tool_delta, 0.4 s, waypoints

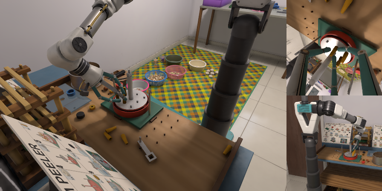R -99 468 608, 58 79 21, -60 24 76, 25, tips 0 -20 200, 16 9 199, -16 9 199. Base. Camera 567, -1 60 80, 100 2 0

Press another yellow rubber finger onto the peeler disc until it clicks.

R480493487475542467501t500500500i500500500m499500500 B500500500
